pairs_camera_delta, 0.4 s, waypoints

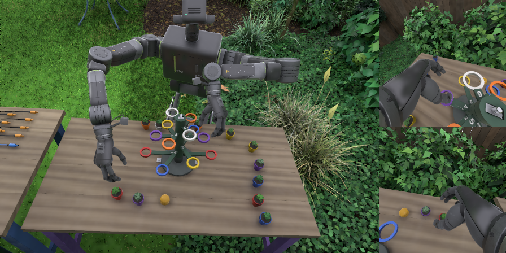R -264 166 910, 34 69 63, -23 72 -66, 58, tips 15 10 124, 24 83 125, 6 84 125, -10 40 66, -21 39 59. L 72 8 967, -38 80 47, -67 -59 45, 59, tips 15 -10 124, 24 -84 125, 6 -84 125, -10 -40 66, -21 -39 60. Base. Camera 998, 7 -67 -74

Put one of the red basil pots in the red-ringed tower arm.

R: position x=+0 y=-1 z=-1 rotation rx=+0.0 ry=-0.1 rz=+0.0 grip=+1 thumb thumb_x=+0 thumb_y=+0 thumb_z=+0 index index_x=+0 index_y=+0 index_z=+0 middle middle_x=+0 middle_y=+1 middle_z=+0 ring ring_x=+0 ring_y=+1 ring_z=-1 little little_x=+0 little_y=+0 little_z=+0 | L: position x=+105 y=+115 z=+5 rotation rx=+3.7 ry=+4.4 rz=-2.5 grip=+1 thumb thumb_x=+0 thumb_y=+0 thumb_z=+0 index index_x=+0 index_y=+0 index_z=+0 middle middle_x=+0 middle_y=+0 middle_z=+0 ring ring_x=+0 ring_y=+0 ring_z=-1 little little_x=+0 little_y=+0 little_z=+0
